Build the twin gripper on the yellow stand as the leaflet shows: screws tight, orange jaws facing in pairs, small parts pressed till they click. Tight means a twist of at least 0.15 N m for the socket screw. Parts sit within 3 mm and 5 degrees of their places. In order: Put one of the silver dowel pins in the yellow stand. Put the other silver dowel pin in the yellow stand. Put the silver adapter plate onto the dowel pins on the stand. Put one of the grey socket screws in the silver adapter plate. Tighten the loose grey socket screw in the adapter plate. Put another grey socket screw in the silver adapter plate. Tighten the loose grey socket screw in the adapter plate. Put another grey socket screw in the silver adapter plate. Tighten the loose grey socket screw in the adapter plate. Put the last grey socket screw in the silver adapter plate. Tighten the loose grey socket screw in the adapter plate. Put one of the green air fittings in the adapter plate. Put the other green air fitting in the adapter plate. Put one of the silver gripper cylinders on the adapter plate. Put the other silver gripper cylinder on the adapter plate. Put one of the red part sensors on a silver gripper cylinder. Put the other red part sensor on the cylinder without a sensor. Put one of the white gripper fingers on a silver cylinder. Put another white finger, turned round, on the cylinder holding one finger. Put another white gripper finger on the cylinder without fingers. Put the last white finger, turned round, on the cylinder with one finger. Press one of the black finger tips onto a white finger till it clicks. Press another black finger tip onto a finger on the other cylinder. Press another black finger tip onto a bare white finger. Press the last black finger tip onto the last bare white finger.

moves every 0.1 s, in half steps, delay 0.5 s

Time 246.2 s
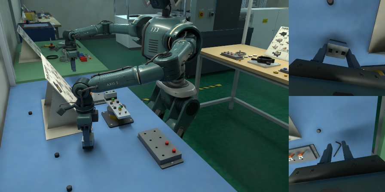C525 R387613596500600500457500590030e434555655 L446627431499600500490500600056e520555435

L563456579499576498500e540482494
L560464574501570498500e532488497
L551482564502560499500e521492500
L535500548502544499500e511500501
Re500494500 L520516525502524499500
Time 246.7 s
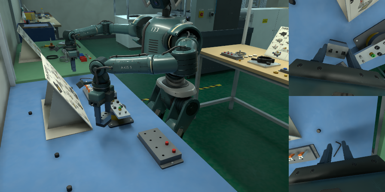C525 R387613596500600500457500590030e434555655 L460613449499600500547500588056e534550431

L507526510500510500500
L501520504
hold
L500498500
hold
